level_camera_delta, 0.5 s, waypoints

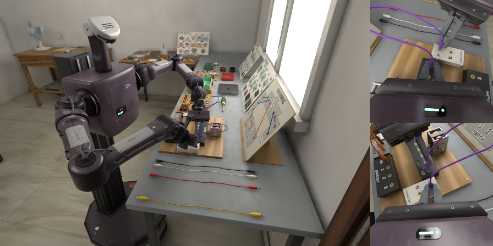R 31 593 825, 36 71 61, 86 0 -51, 10. L 62 593 900, -1 70 -71, -100 0 1, 10. Base. Camera 657, -1 50 86, 100 1 0

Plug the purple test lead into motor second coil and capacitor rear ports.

R499511501499500500490 L499511501500500500490 B500500500
